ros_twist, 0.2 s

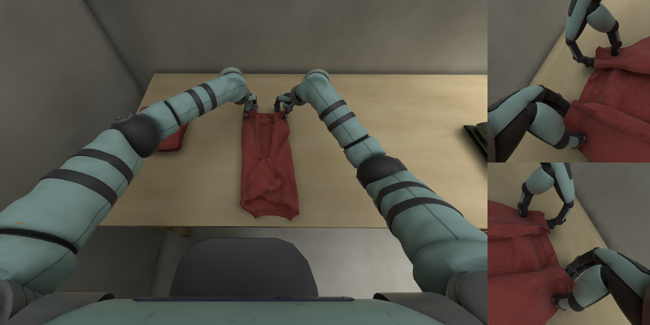R 655 -151 13, -5 0 -100, 89 45 -4, 30, tips 13 17 104, 18 59 105, 4 60 105. L 657 -24 13, -6 0 -100, -88 46 5, 31, tips 13 -15 105, 17 -59 105, 4 -60 105. Base. Head 0 50. Camera 162 0 496, 49 0 -87, 0 -100 0

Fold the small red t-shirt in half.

right_twist: {linear: {x: 0.000, y: 0.000, z: 0.000}, angular: {x: 0.00, y: 0.00, z: 0.00}}
right_gripper: {position: 0.022}
right_thumb: {thumb_x: 0.000, thumb_y: 0.008, thumb_z: 0.000}
right_index: {index_x: 0.000, index_y: -0.014, index_z: 0.000}
right_middle: {middle_x: -0.005, middle_y: -0.012, middle_z: 0.000}
left_twist: {linear: {x: 0.000, y: 0.000, z: 0.000}, angular: {x: 0.00, y: 0.00, z: 0.00}}
left_gripper: {position: 0.013}
left_thumb: {thumb_x: 0.000, thumb_y: -0.005, thumb_z: 0.001}
left_index: {index_x: 0.000, index_y: 0.016, index_z: 0.000}
left_middle: {middle_x: 0.000, middle_y: 0.012, middle_z: 0.000}
cmd_vel: {linear: {x: 0.000, y: 0.000}, angular: {z: 0.00}}
head: {pan: 0.00, tilt: 0.00}
